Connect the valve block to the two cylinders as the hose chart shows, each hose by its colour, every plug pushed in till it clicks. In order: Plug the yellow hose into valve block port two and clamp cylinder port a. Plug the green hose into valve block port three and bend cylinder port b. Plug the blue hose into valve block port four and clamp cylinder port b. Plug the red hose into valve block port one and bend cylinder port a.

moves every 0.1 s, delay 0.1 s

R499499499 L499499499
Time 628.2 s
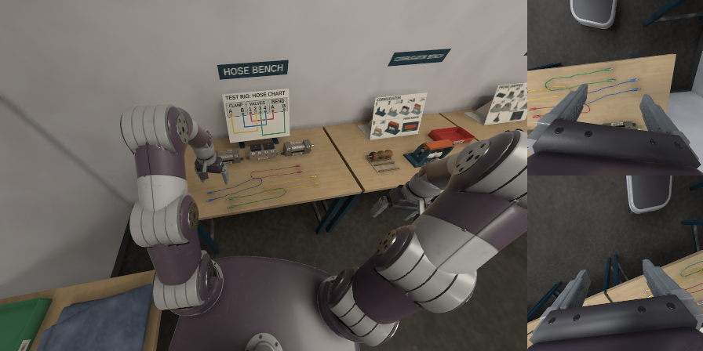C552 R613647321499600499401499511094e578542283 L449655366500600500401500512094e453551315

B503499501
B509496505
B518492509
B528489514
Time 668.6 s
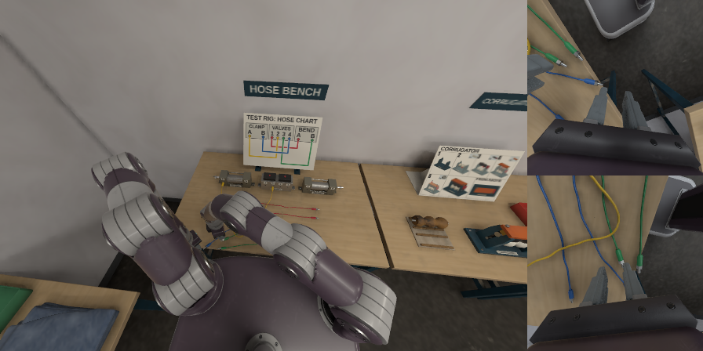C552 R452714327500600500528500404030e489602301 L425709307500600500430500429030e418583315

hold
hold
hold
hold
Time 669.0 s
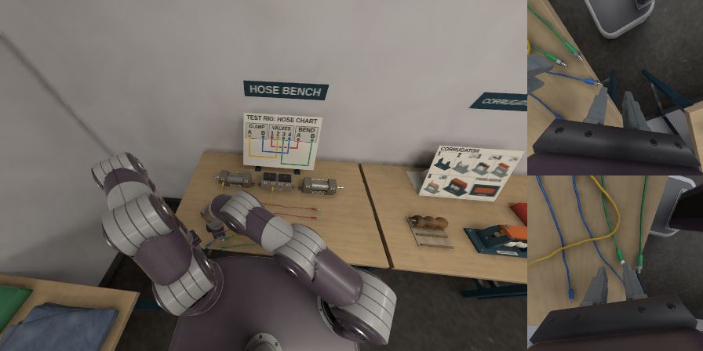C552 R452714327500600500528500404030e489602301 L425709307500600500430500429030e418583315

hold
hold
hold
hold
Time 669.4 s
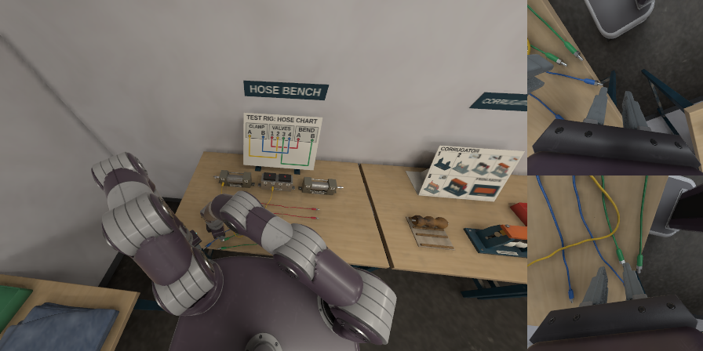C552 R452714327500600500528500404030e489602301 L425709307500600500430500429030e418583315

hold
hold
hold
hold
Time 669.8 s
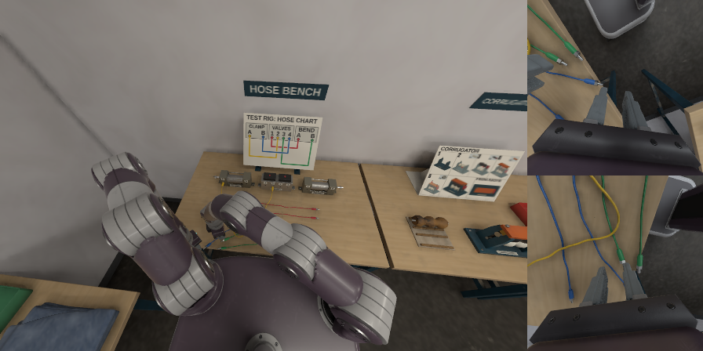C552 R452714327500600500528500404030e489602301 L425709307500600500430500429030e418583315

hold
hold
hold
hold
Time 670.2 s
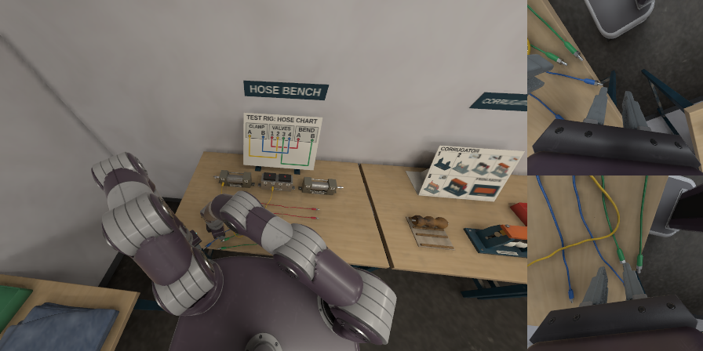C552 R452714327500600500528500404030e489602301 L425709307500600500430500429030e418583315

hold
hold
hold
hold
R514497510500498500500 L511498502500489500500
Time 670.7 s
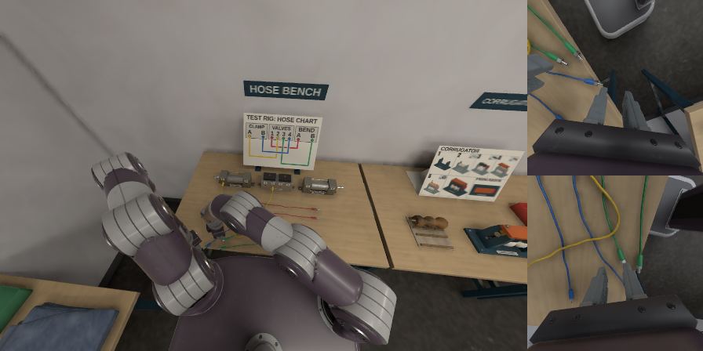C552 R452714327500600500528500404030e489602301 L425709307500600500430500429030e418583315

R528495521500496500500 L522497506500478500500
R537494528500496500500 L532497509500469501500
R541494531500496499500 L538499511500463501500
R541493532501495499500 L539504511501462500500
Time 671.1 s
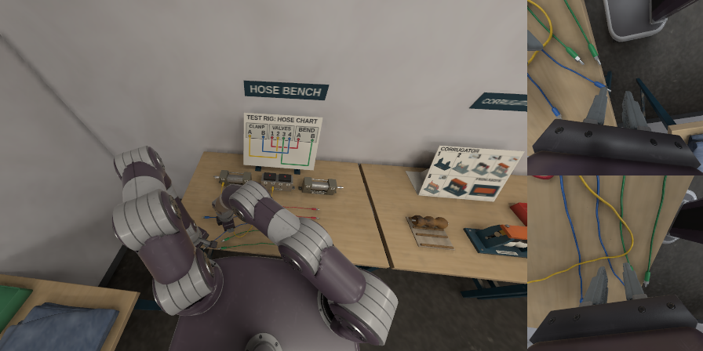C552 R464712336500600500533500406030e495599307 L435708310499600500460499408030e427583321

R540493530501495500500 L536508510501464499500
R533495524500496499500 L528510507501472499500
R524495519500497499500 L519509504501481499500
R514497510 L510505502501490499500
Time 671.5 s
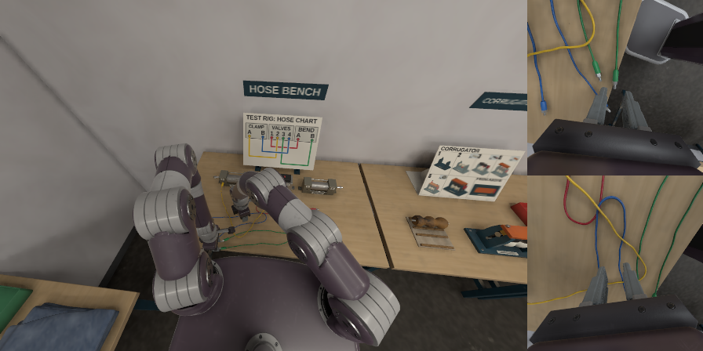C552 R478710348500600499539500408030e504596315 L448712314499600500506500400030e444586329

hold
hold
L501499499500500500500
L501499499
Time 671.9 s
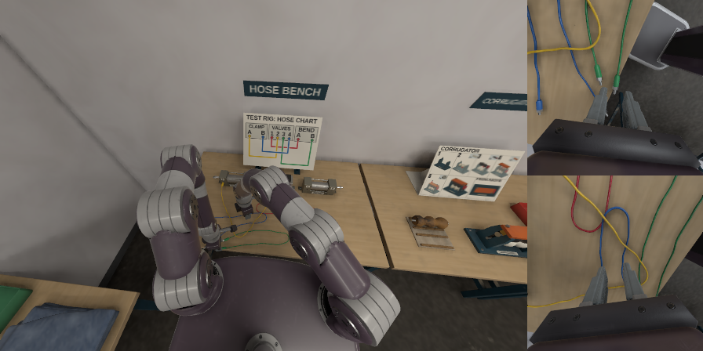C552 R481709350500600500540500408030e506596317 L450713314500600500511500401030e447588330

hold
hold
hold
L506509499500499500500
L511518500500497500500
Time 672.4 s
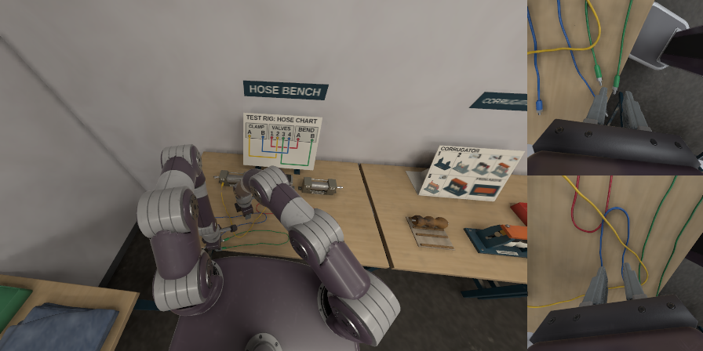C552 R481709350500600500540500408030e506596316 L450713314500600500511500401030e447588330

L511520500
L507519499
L503514499
L501509499
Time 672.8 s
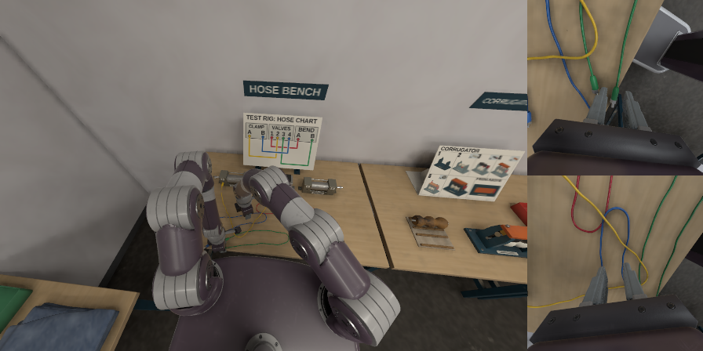C552 R481709350500600500540500408030e506596316 L454722315500600500514500401030e452597333

L501504499
L501501499500500500471
hold
hold
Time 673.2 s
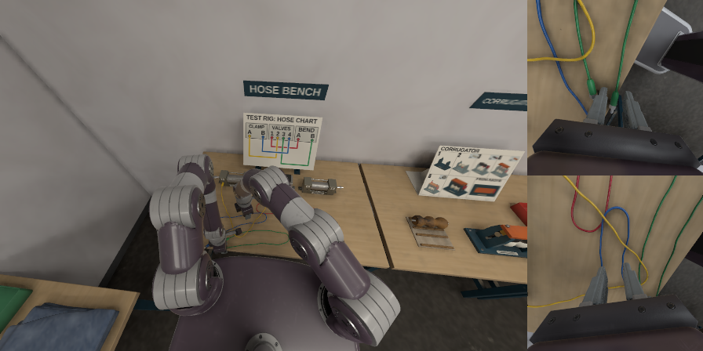C552 R481709350500600500540500408030e506596317 L454725315500600500514500401021e452600334

hold
hold
hold
L500497499
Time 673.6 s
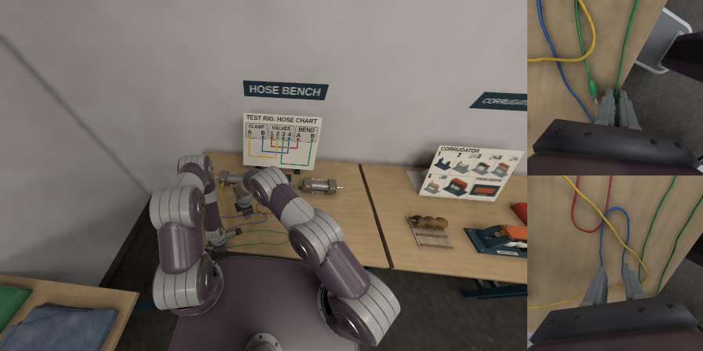C552 R481709350500600500540500408030e506596316 L454725315500600500514500401011e452600334

L498485498500501500500
R499499497 L493473497500505500500
R489497487 L476474493500517500500
R477496475501500500500 L458482489500529500500
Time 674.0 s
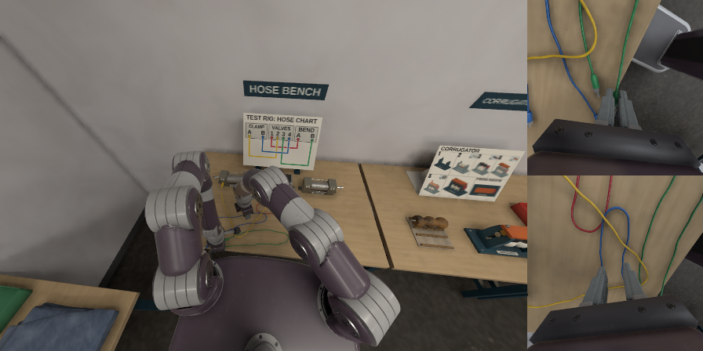C552 R480709350500600500540500408030e506596316 L452719314500600500511500401011e450594332

R465498465 L448491487500535500500
R459500459 L447496487500536501500
R459504458500500501500 L457497489500530501500
R462508461 L470497492499522502500
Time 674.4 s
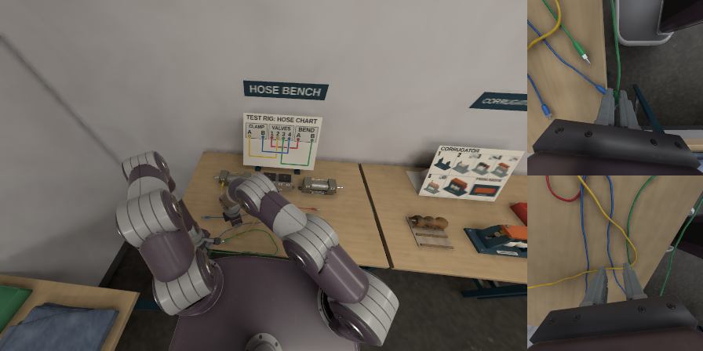C552 R467709336501600501540500408030e497595308 L432714310501600501464501407011e424588321

R472510469 L485498495499512502500
R481509479
R490506489 L500500500500501500500
L501500500
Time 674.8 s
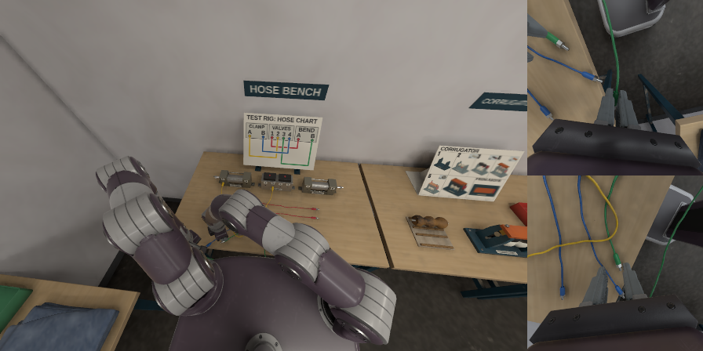C552 R454713323501600501540501408030e489600299 L424713308500600500445500416011e417587316

hold
hold
hold
hold
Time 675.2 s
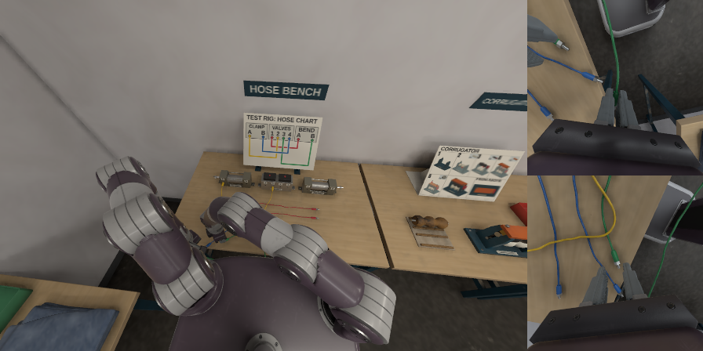C552 R453714322500600501540501408030e489600298 L424713308500600500445500416011e417587316

hold
hold
L501499500
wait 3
R507508501500493500514
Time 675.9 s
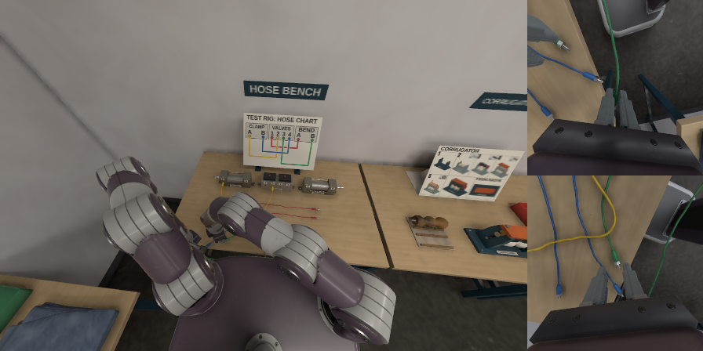C552 R453714322500600501540501408030e488600298 L424713308500600500445500416011e417587316

R512517503499488500500
R510521503499490501500
R507520501500494501500
R504515500
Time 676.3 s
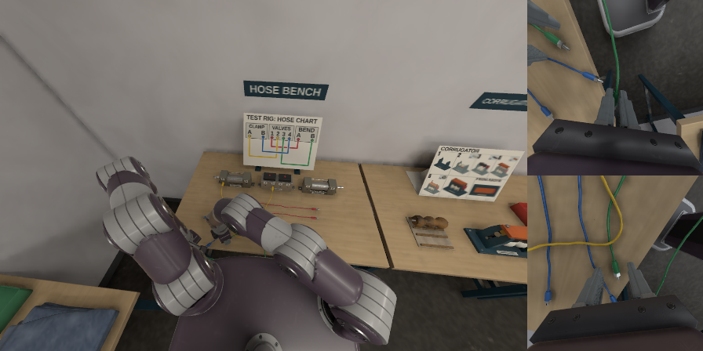C552 R457721324500600499552499414044e489605301 L424713308500600500445500416011e417587316

R502509499
R501504499
R501502499500500500460
R500500499500500500460
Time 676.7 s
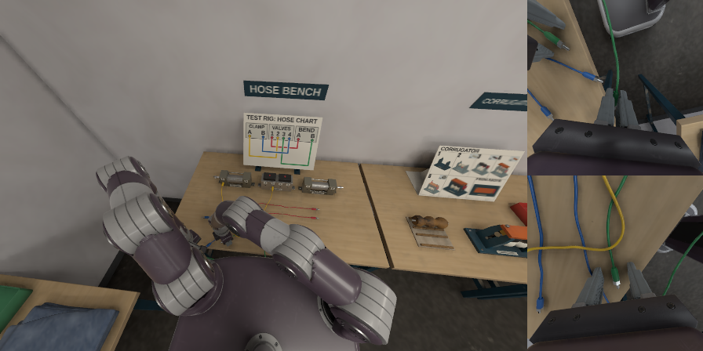C552 R457725324500600499553500415044e489609301 L424713308500600500445500416011e417587316

R500499499501500500474
hold
hold
hold
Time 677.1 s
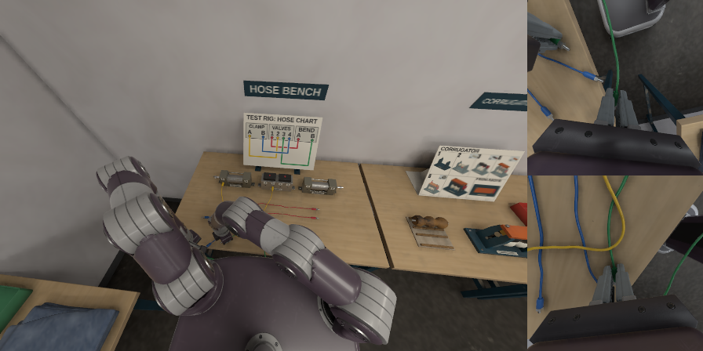C552 R457725324500600500553500415011e489610301 L424713308500600500445500416011e417587316

R501496499 L501496499
R501482499 L501480499
R502465499 L501463498
R502451498 L502459498
